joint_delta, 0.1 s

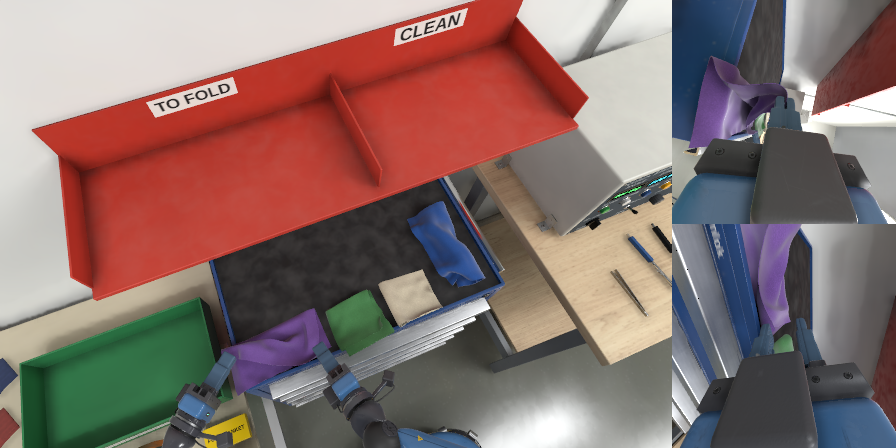R joints -51 8 94 -49 -49 -38, 539 152 44, 91 22 -35, 34 8 94, 34. L joints 39 18 80 82 -87 8, 595 346 89, 67 -73 -13, 9 -10 99, 2. Torso joints 740. Base. Camera 390 156 991, 42 -14 -90, -37 -93 -2

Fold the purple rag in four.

R500500500500500500501 L487520478498514499498 B500500500
